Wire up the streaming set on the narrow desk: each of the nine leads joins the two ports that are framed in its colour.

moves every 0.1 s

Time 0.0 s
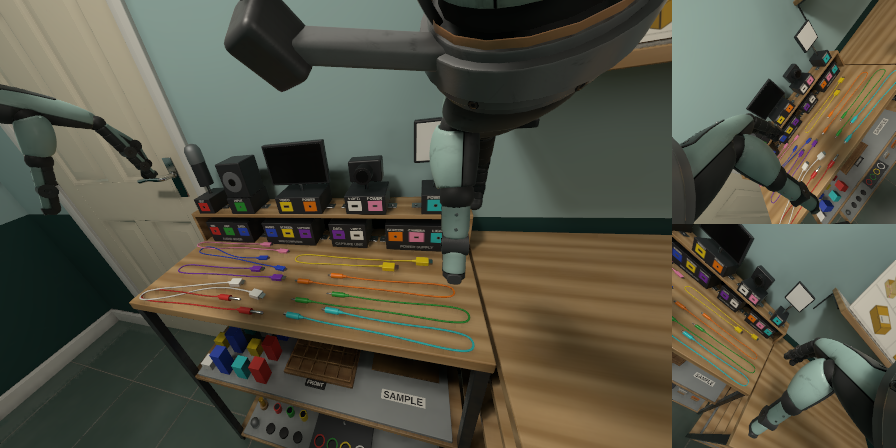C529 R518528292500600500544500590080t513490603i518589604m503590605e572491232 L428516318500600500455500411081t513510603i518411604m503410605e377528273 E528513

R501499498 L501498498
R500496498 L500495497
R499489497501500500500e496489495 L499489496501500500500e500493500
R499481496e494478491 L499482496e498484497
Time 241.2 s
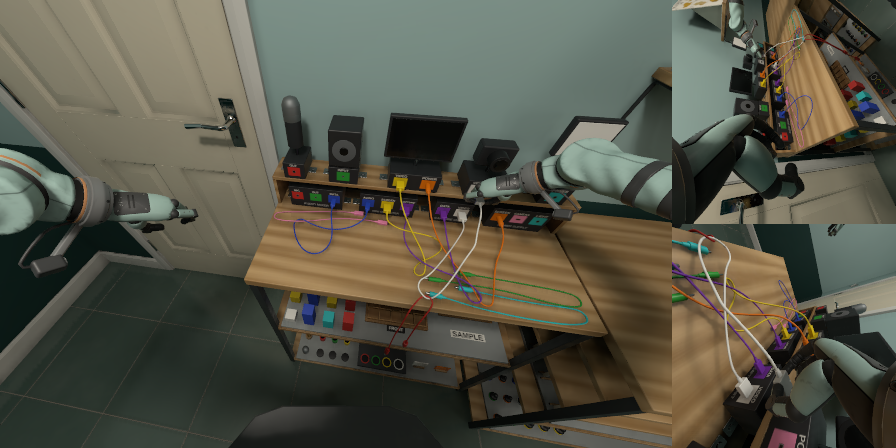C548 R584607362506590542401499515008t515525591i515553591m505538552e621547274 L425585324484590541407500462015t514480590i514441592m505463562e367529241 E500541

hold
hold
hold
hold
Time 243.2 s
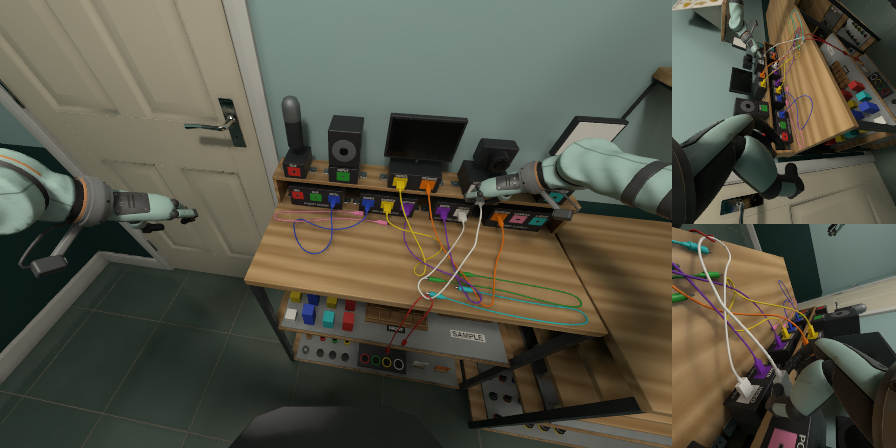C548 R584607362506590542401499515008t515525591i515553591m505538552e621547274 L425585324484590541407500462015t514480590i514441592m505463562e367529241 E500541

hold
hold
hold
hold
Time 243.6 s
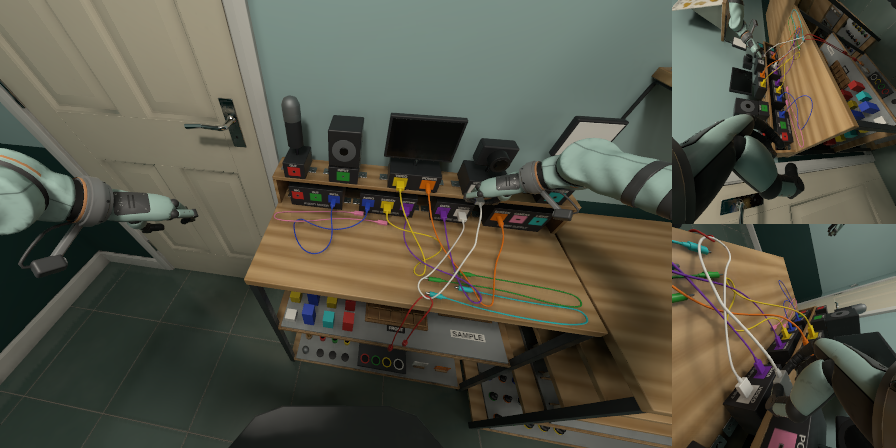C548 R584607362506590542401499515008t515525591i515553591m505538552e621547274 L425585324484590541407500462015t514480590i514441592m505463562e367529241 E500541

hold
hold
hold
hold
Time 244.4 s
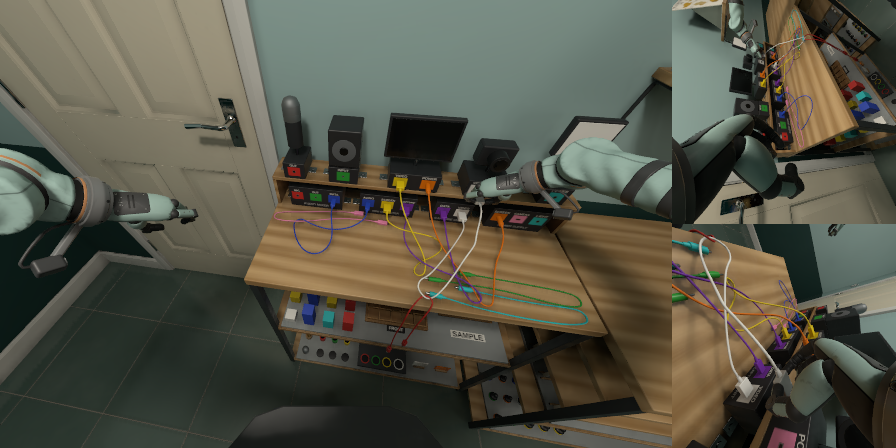C548 R584606363506591542401500514008t515525591i515553591m505538552e620547275 L425585324484590541407500462015t514480590i514441592m505463562e367529242 E500541

R501496507t499506497i502493496
R501498504
R501498503i501493497
R500498502t500505498i500494497
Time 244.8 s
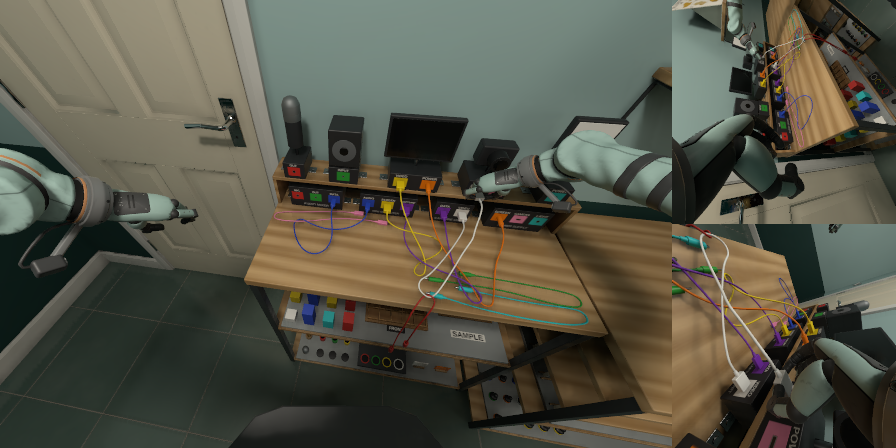C548 R585606366507591541401501514008t514524590i516553591m505538552e618548277 L425585324484590541407500462015t514480590i514441592m505463562e368529241 E500541

R500498502t500506498i500493497
Rt500507498i501492496
Rt500509497i502491495
Rt500510496i502490494
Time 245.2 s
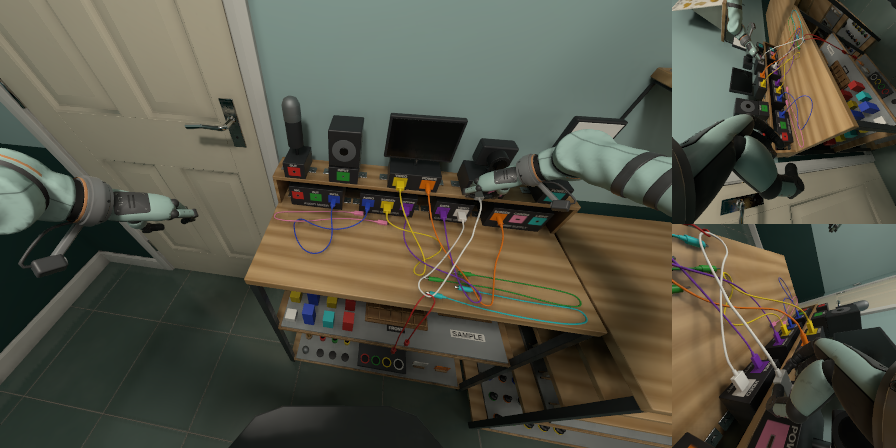C548 R585606366507591541401501514008t515524590i516553591m505538552e618548278 L425585324484590541407500462015t514480590i514441592m505463562e368529242 E500541

Rt500511495i502489494
Rt500512495i501488494
hold
hold
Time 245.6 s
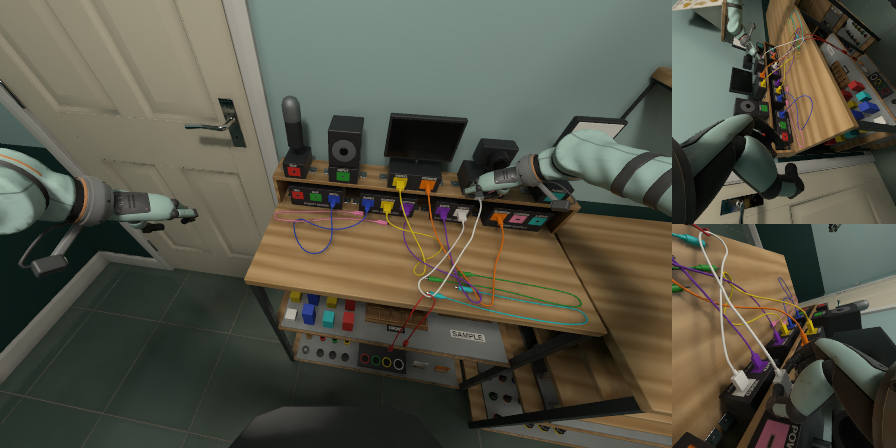C548 R585606366507591541401501514008t515524590i515553591m505538552e618548278 L425585324484590541407500462015t514480590i514441592m505463562e367529242 E500541

hold
hold
hold
hold
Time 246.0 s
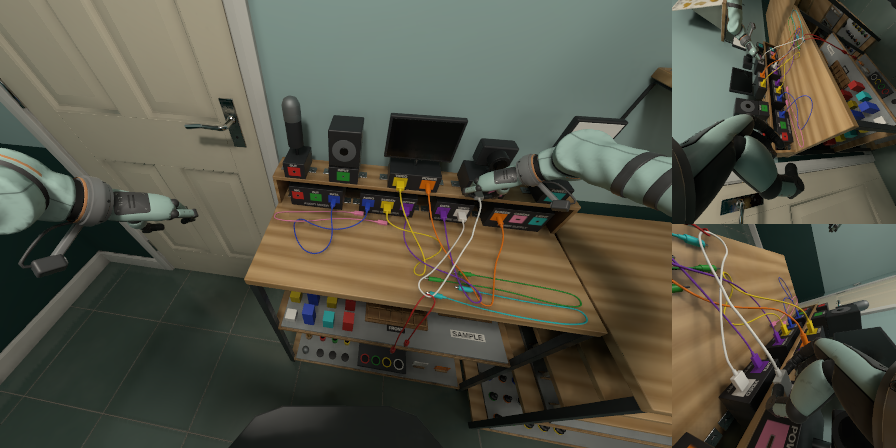C548 R585606366507591541401501514008t515524590i515553591m505538552e618548278 L425585324484590541407500462015t514480590i514441592m505463562e368529242 E500541

hold
hold
hold
hold
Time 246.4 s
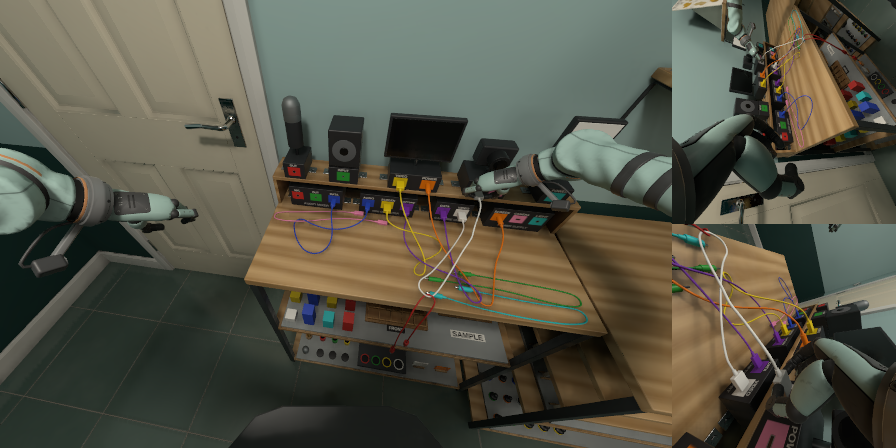C548 R585606366507591541401501514008t515524590i515553591m505538552e618548278 L425585324484590541407500462015t514480590i514441592m505463562e368529242 E500541

hold
hold
hold
hold
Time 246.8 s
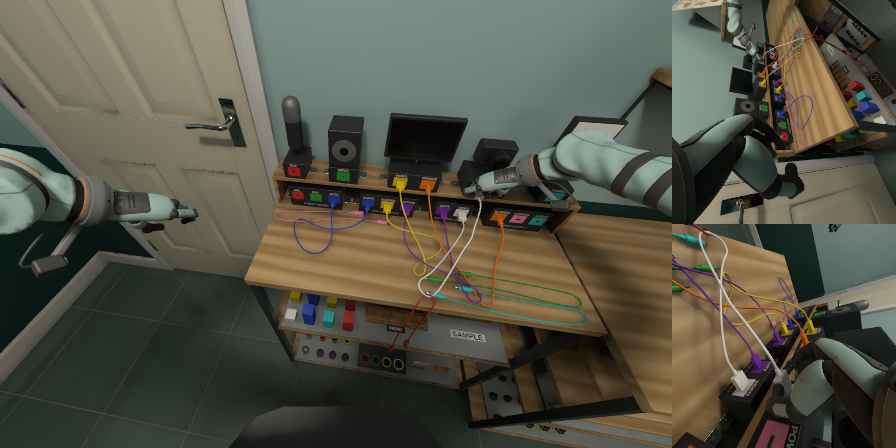C548 R585606366507591541401501514008t515524590i515553591m505538552e618548278 L425585324484590541407500462015t514480590i514441592m505463562e368529242 E500541

hold
hold
hold
hold
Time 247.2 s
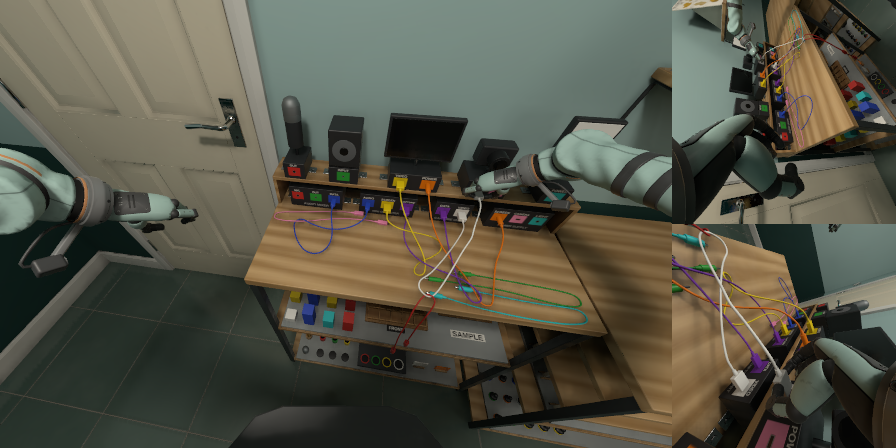C548 R585606366507591541401501514008t515524590i515553591m505538552e618548278 L425585324484590541407500462015t514480590i514441592m505463562e368529242 E500541

hold
Rt501519491i504482489m500500501
Rt502526485i505477483
R501499501t502526484i505477482
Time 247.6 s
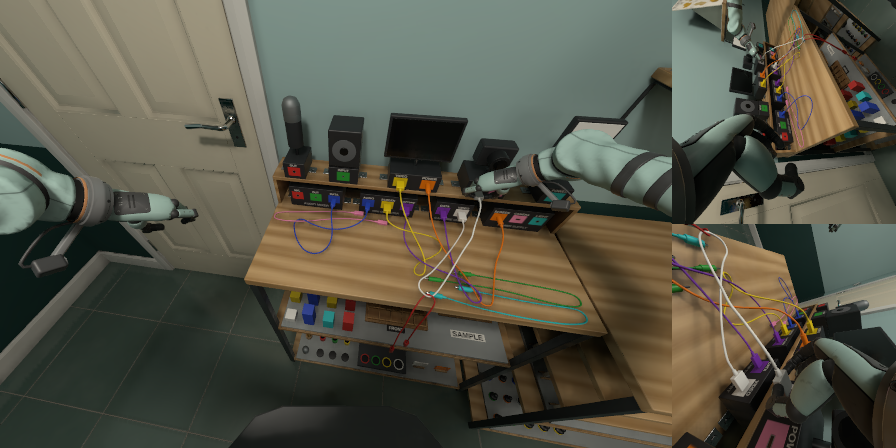C548 R585606366507591541401501514008t515525591i515553591m505538553e618548278 L425585324484590541407500462015t514480590i514441592m505463562e368529242 E500541

R501499502500499500500t503527483i506476481
R501499503500498500500
R501499505500497500500m500500499
R501499505500497500500
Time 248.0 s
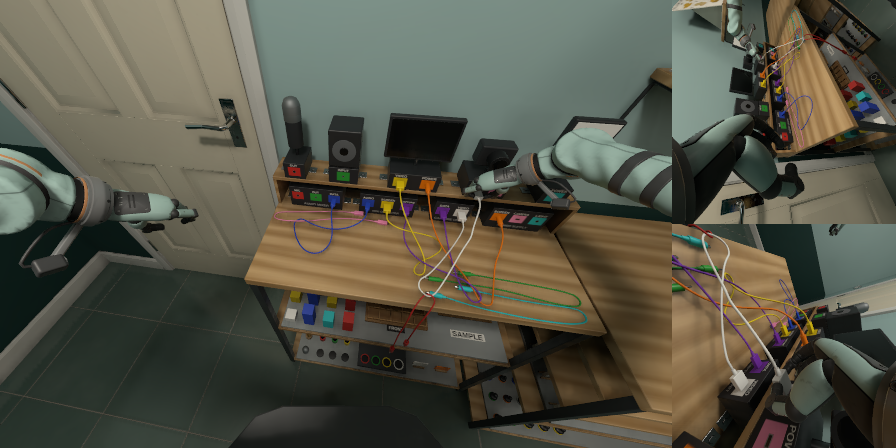C548 R585606368506591541401501511007t516525591i515553591m505538553e617549280 L425585324484590541407500462015t514480590i514441592m505463562e368529243 E500541

R501500506500497500500
R502500507500497500500e495511505
R502499506500497500500
R502499505500498501500
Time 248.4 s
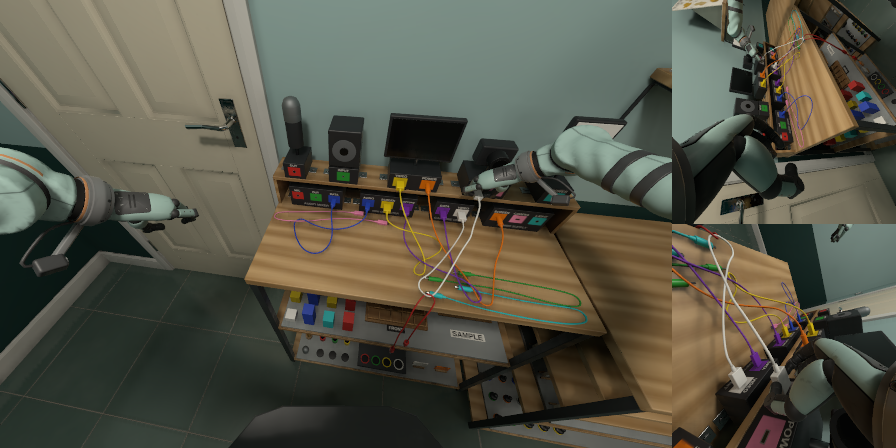C548 R585606369504591541400502506007t518525591i515553591m505538552e616552282 L425585324484590541407500462015t514480590i514441592m505463562e368530242 E500541

R502499505
R501499505501499500500t499526481e496507504
Re497507503
R501499503500500500500
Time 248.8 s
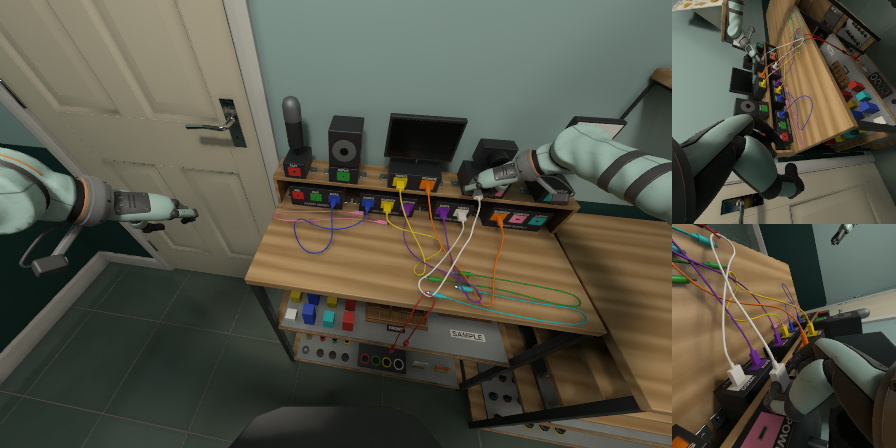C548 R585606370503591542400501504007t518525591i515553591m505538552e615554283 L425585324484590541407500462015t514480590i514441592m505463562e368529243 E500541

hold
hold
hold
hold
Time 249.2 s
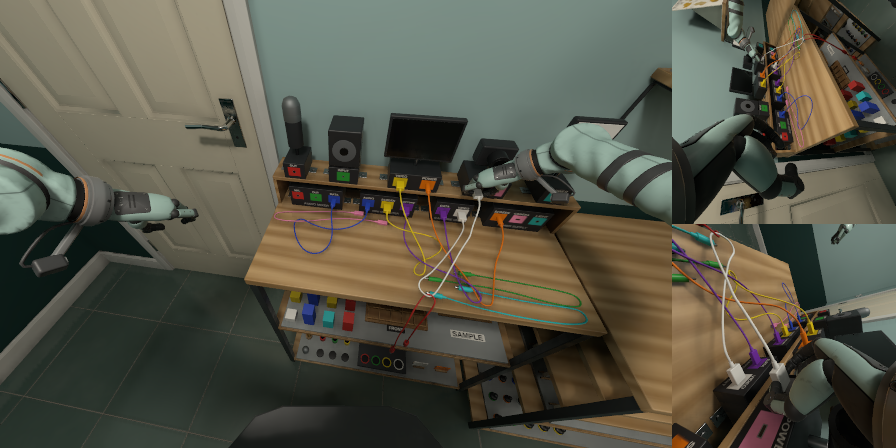C548 R586606370503591542400501505007t518525591i515553591m505538552e615554282 L425585324484590541407500462015t514480590i514441592m505463562e368529242 E500541

hold
R500499499
hold
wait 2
R500498499t498526481
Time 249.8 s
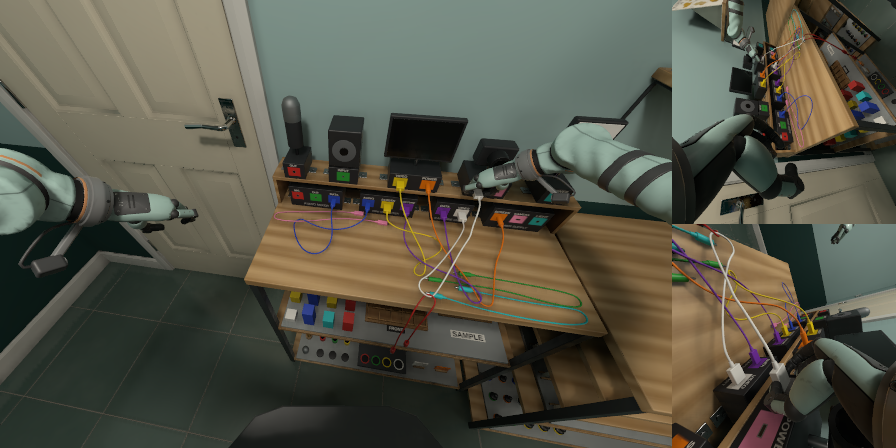C548 R585606370503591542400501505007t518525591i515553591m505538552e615554282 L425585324484590541407500462015t514480590i514441592m505463562e368529242 E500541

hold
hold
hold
Rt499525482i505476482
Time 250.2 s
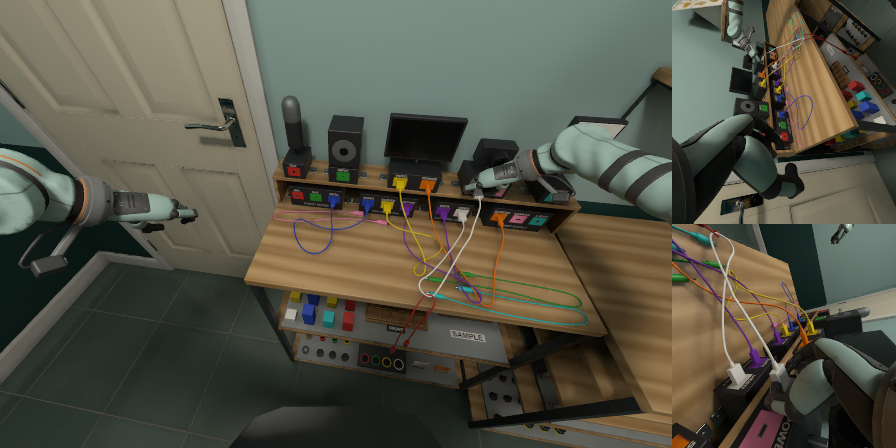C548 R585606370503591542400501505007t518525592i515553592m505538552e615554282 L425585324484590541407500462015t514480590i514441592m505463562e367529242 E500541

Rt498513493i503487493
R500499500t501500500i500499500
Rt500499500i499501500
R500499500t500498500i498502500
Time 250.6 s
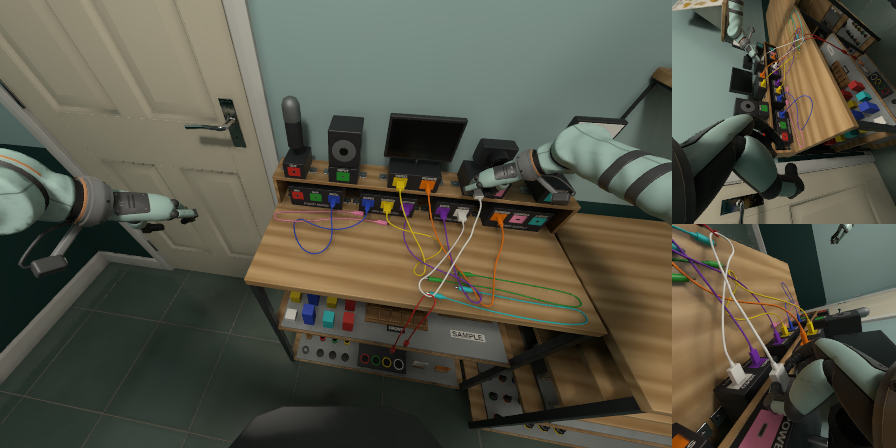C548 R586606370503591542400501505009t518524592i516553592m505538552e615554282 L425585324484590541407500462015t514480590i514441592m505463562e367529242 E500541

Rt500498500i499503500
Rt499497500i499503500
Rt498495499i499505499m500499504
Rt497497499i499502500m500498506
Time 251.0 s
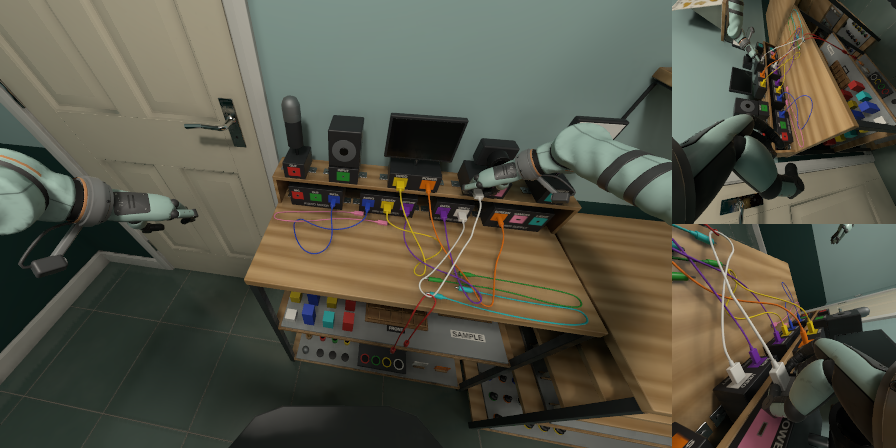C548 R586606370503591542400501505013t517521591i514557592m505537553e615554282 L425585324484590541407500462015t514480590i514441592m505463562e367529241 E500541

Ri500501500m500498506
Rt498501500m500500505
Rm500501504
Rm500501503
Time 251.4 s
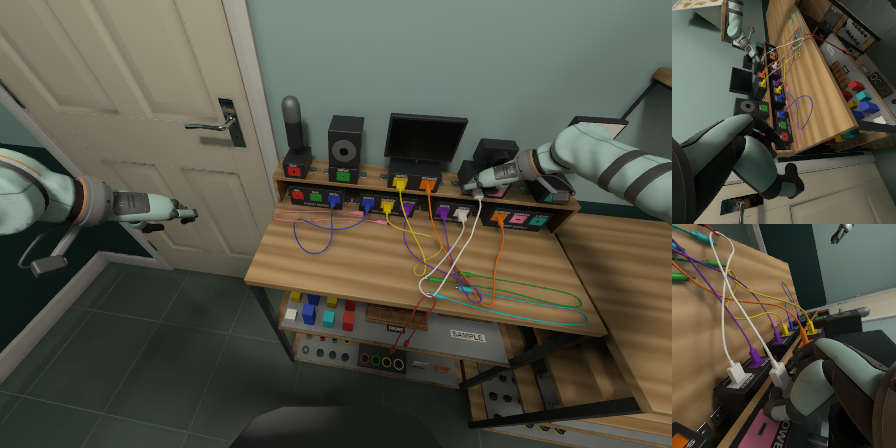C548 R586606370503591542400501505014t515520591i514558592m505536559e615554282 L425585324484590541407500462015t514480590i514441592m505463562e367529241 E500541

Rm500500502
hold
Rm500500501
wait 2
R499498495500502500500
R498499491501504500500
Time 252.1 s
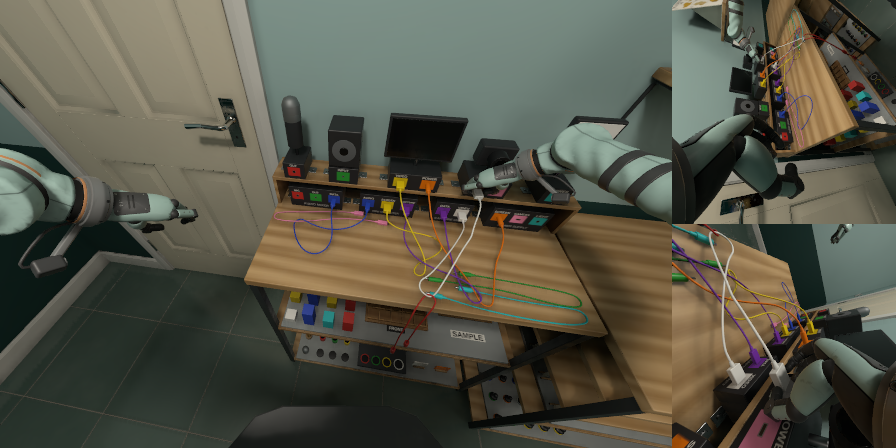C548 R586606369504591541400501506014t514521591i514558592m505536562e615554281 L425585324484590541407500462015t514480590i514441592m505463562e367529241 E500541

R498499488502505501500
R499499487501505501500t500503500i500497500
R499499489501504501500t500505500i500495500
R498499491501503501500
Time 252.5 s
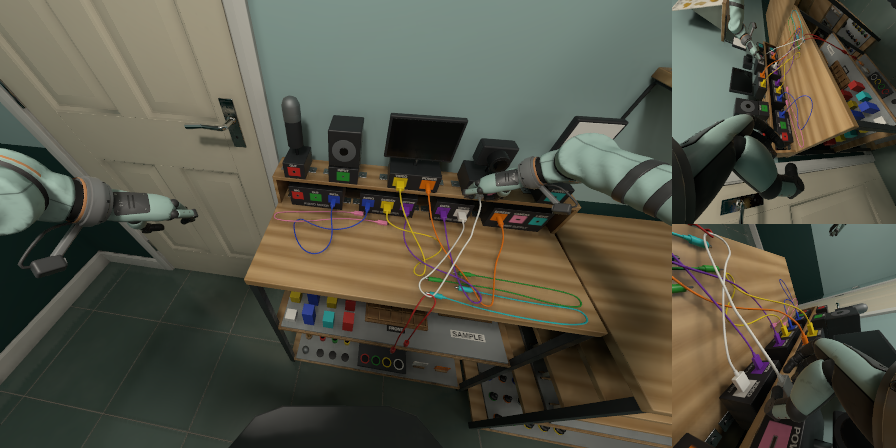C548 R585606365506590543401500513011t514523591i514556592m505536562e620552276 L425585324484590541407500462015t514480590i514441592m505463562e367529242 E500541

R499499495i500495500
R500499498500501500500i501495500
R500498500t500501500i501495500
R500498500t500502500i501495500
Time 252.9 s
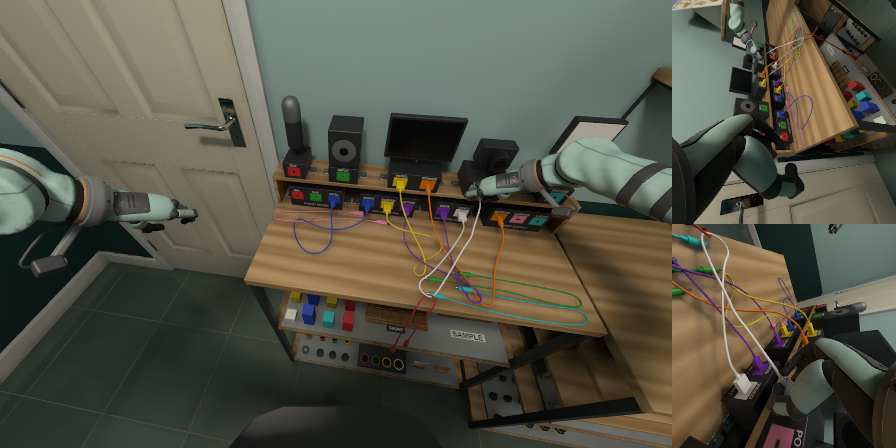C548 R585606364506590543401500515005t514526591i515550592m505536562e621551274 L425585324484590541407500462015t514480590i514441592m505463562e367529241 E500541

R500498501t500503500i500495500
R500498502i500495500
R500498503t500504499i500495499
R500498505t500504500i500499500
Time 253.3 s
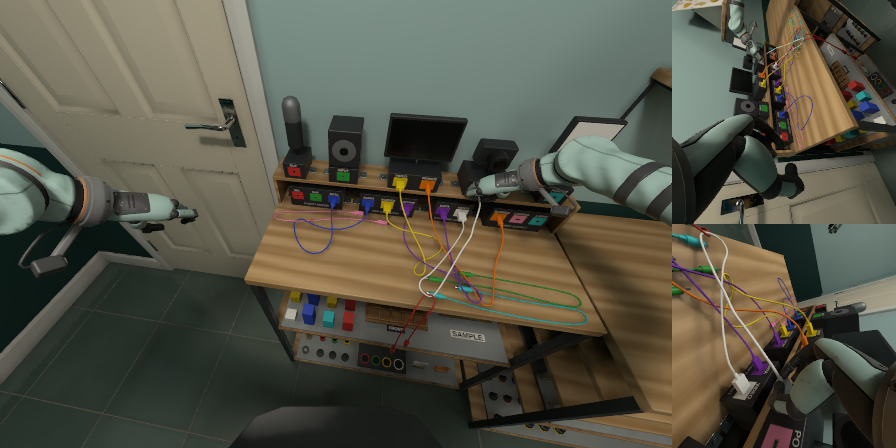C548 R585606365506590543401500515000t515528591i516546592m505536562e620552276 L425585324484590541407500462015t514480590i514441592m505463562e368529242 E500541

R501499506t500502500i500501500
R502499506t500503498i501496498m500500499
R502499507t500507496i502492496m500500497
R502499508t500510494i502489494
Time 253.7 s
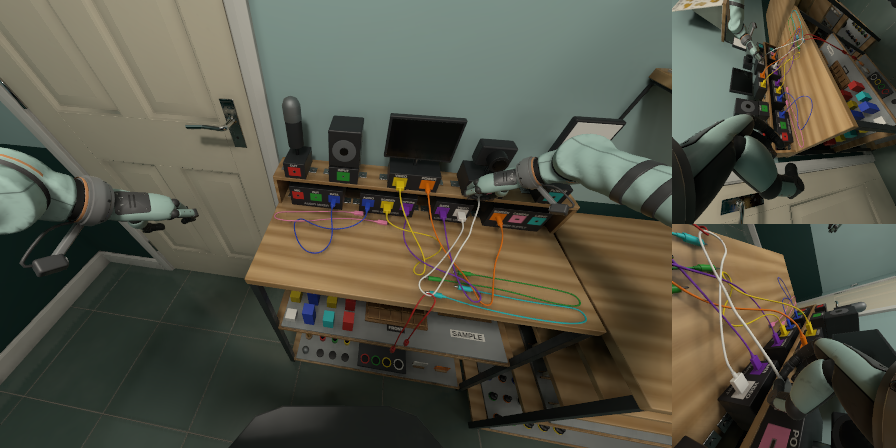C548 R585606367506590543401500515000t517530590i517545591m505537561e619552278 L425585324484590541407500462015t514480590i514441592m505463562e368530243 E500541

Rm500500497
Rm500500497
hold
Rm500500497
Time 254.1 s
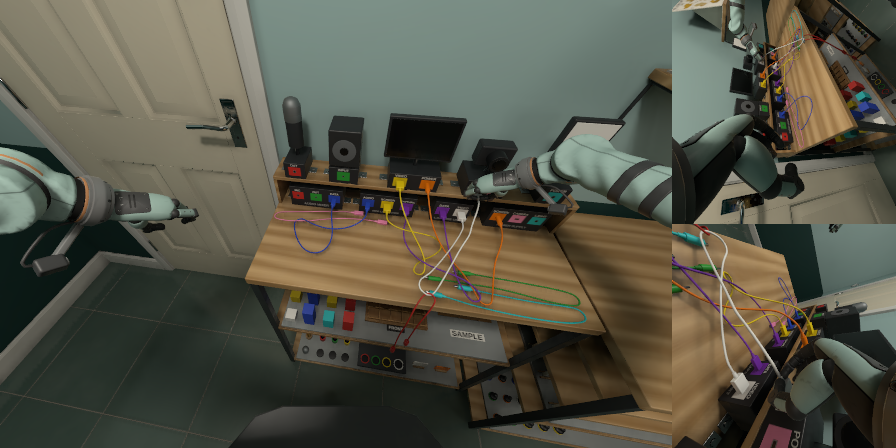C548 R584606367506590543401500514000t516530590i516544591m505537558e619553278 L425585324484590541407501462015t514480590i514441592m505463562e368530243 E500541

hold
R502498504
R501498501m500500498
R501498500
R501498498i502491495
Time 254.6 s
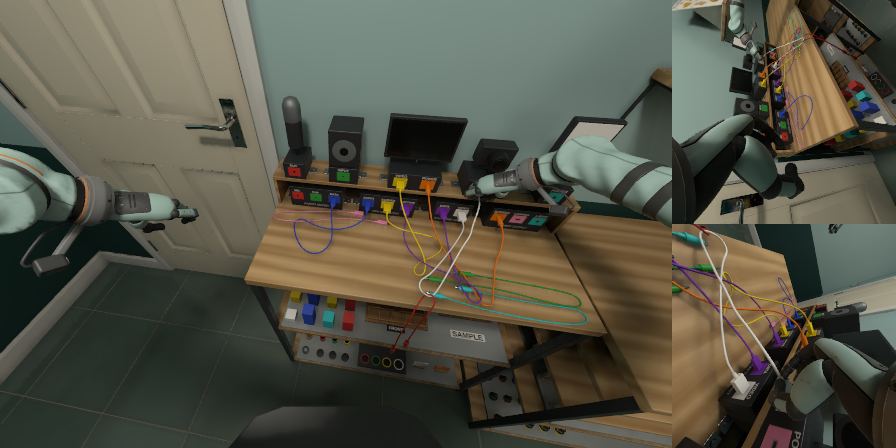C548 R584606365506590543401500514000t516530590i516544591m505537555e620552276 L425585324484590541407500462015t514480590i514441592m505463562e368530242 E500541

Rt500507497i501495497m500500501
Rt500501499i500502499m500498503
Rt499497501i499507501m500500506
Rt499496501i499508501
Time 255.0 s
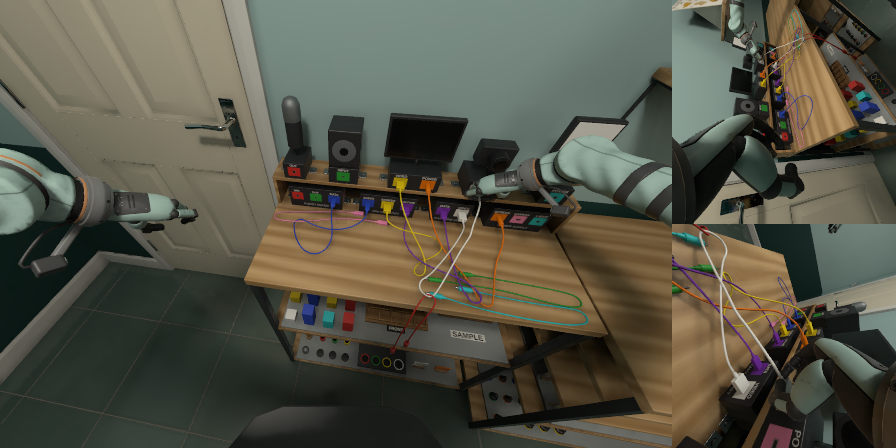C548 R584606365506590543401500515000t515530590i516546591m505535557e620552275 L425585324484590541407500462015t514480590i514441592m505463562e367529242 E500541

Rt499496501i499508501m500501504
Rm500501503
Rt500497501i500502500
R500498498i500499500 L502499499
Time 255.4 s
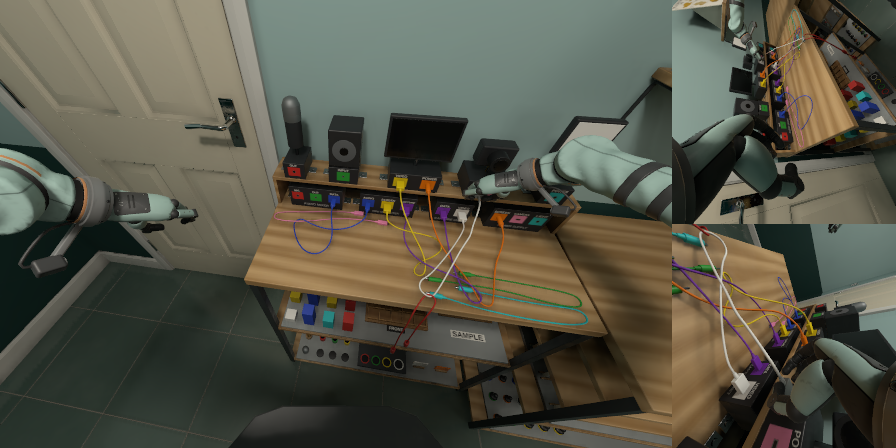C548 R584606365506590543401500515006t515527590i515554592m505537562e620552275 L425585324484590541407500462015t514480590i514441592m505463562e368529242 E500541

R499493491 L510500497500501500500
R497487483t500501500 L520502495500502500500
R496480475 L532503492500504500500
R498475469t500498500i500503500 L541504491500505500500
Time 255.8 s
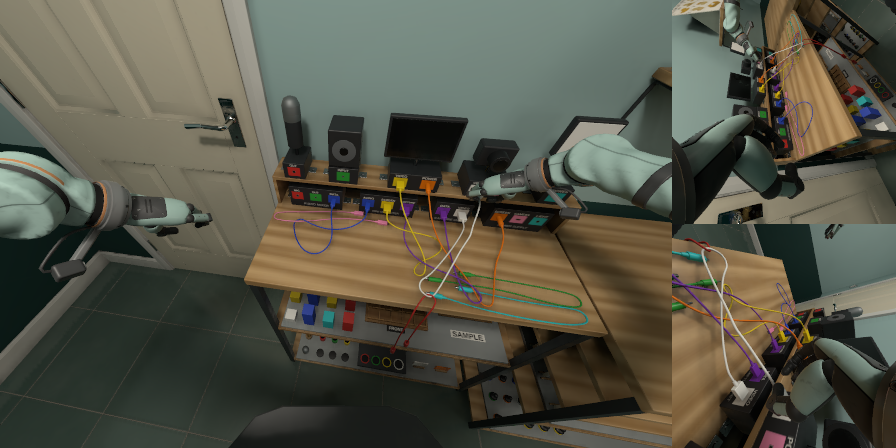C548 R584603360507590543401500515007t515525591i515553592m505537562e624547269 L432586322484590541407500464015t514480590i514441592m505463562e368532246 E500541

R509474465500503500500t499494500i499506500e514475469 L549506490500506500500
R521477464499506500500e512473463 L554507489500506500500
R532486466499510501500 L557507488501506499500
R538494470499513501500 L558507488501507499500
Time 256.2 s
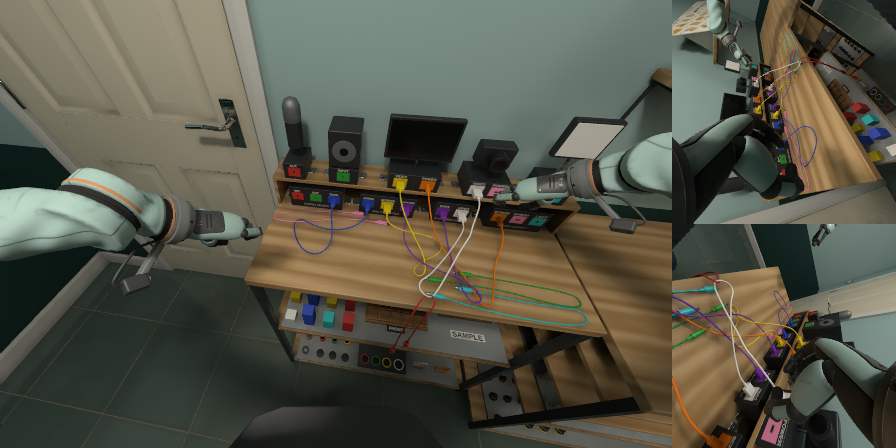C548 R592593344511590543403500524014t514520591i514558592m505537562e629537253 L457590318488590542404500474015t514480590i514441592m505463562e373542266 E500541

R537498474500513500500 L558508488500507499500
R532498478500512500500 L557508489500507500500
R526498482499510500500 L557508489500507500500
R521498485499508500500 L557508488500507499500
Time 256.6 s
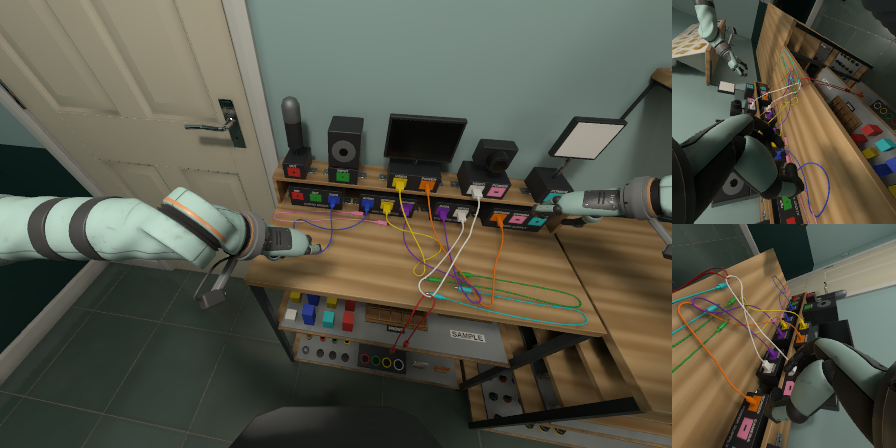C548 R605593335517590540408500540015t514520591i514559592m505537562e630530241 L479594315492590543402499483015t514480590i514441592m505463562e389553288 E500541

R516498488500506500500 L556510489500507499500
R511498491500504500500 L556511491500507499500
R505498495 L556514493500507499500
L555516495500507499500
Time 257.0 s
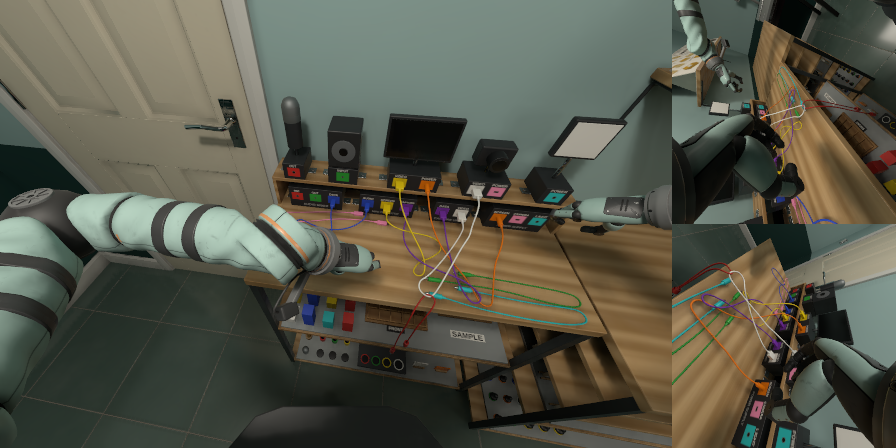C548 R612593331520590538412500547015t514520591i514559592m505537562e629527237 L507600311497590544400500494015t514480590i514441592m505463562e413561302 E500541

L555517496500507499500
L554517497500507499500
L552517497500507499500
L550517497500506499500
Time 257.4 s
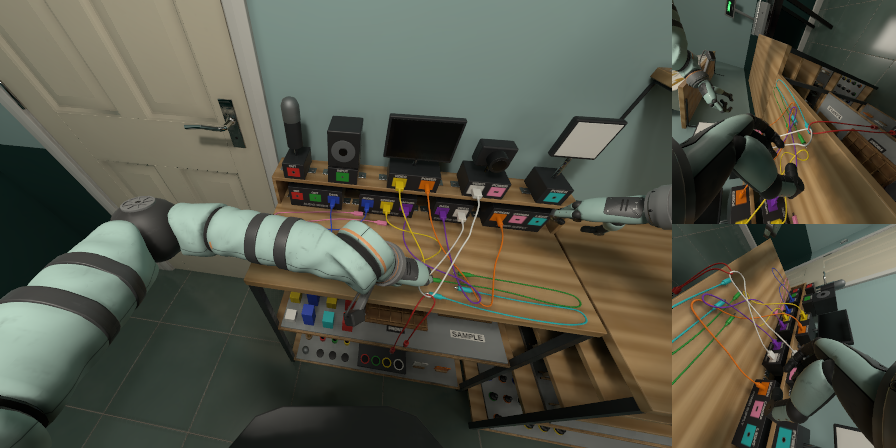C548 R612593331520590538412500547015t514520591i514559592m505537562e629527237 L532608309501590543400500504015t514480590i514441592m505463562e436567305 E500541

L545515498500506499500
L539512498500505499500
L531510499500504499500
L525508499501504499500
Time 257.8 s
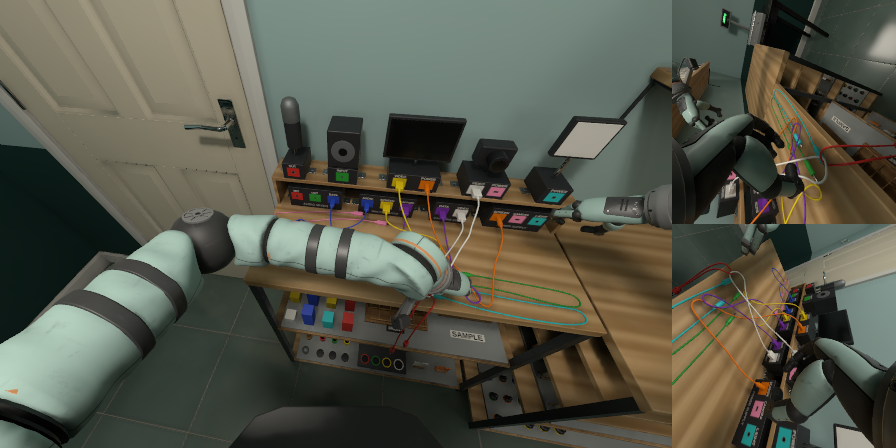C548 R611593331520590538412500547015t514520591i514559592m505537562e629527237 L550614309504590543401499511015t514480590i514441592m505463562e452571303 E500541

L518506500
L512503500500501499500
L506501500
L501499499500501500500
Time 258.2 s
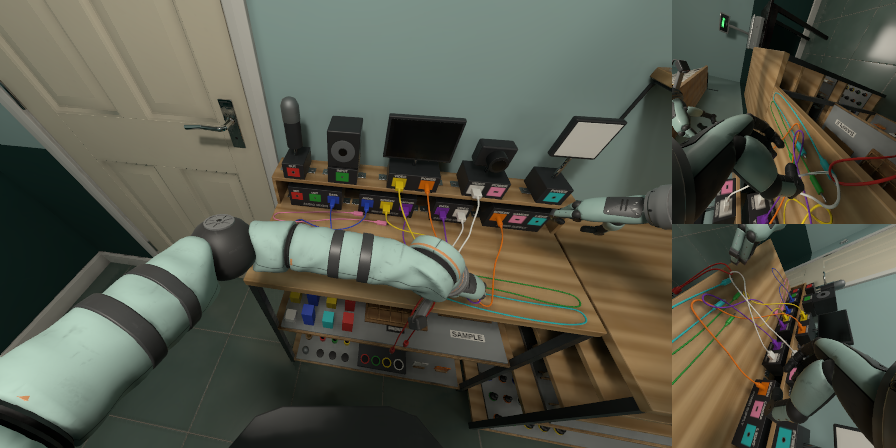C548 R611593331520590538412500547015t514520591i514559592m505537562e629527237 L556616309506590543401500514015t514480590i514441592m505463562e458572301 E500541

hold
hold
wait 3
L498498500
R498498498 L497498500
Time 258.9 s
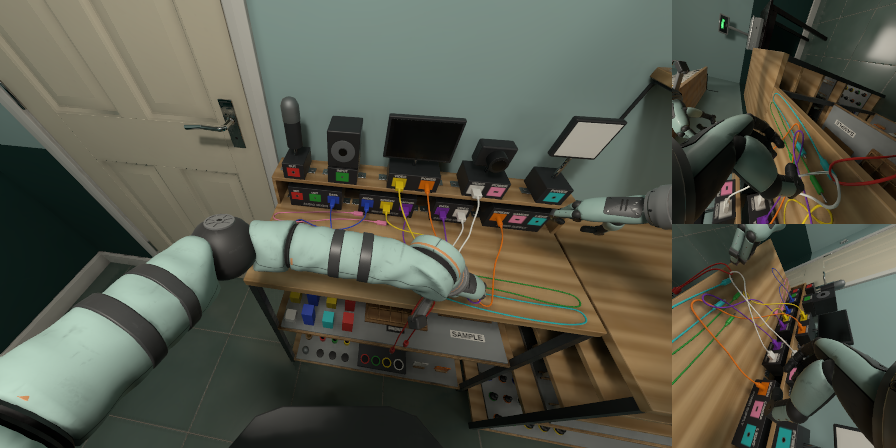C548 R611593331520590538412500547015t514520591i514559592m505537562e629527237 L556616309506590543401500515015t514480590i514441592m505463562e458572302 E500541

hold
hold
hold
L496509497503500499500t500499500i500501500
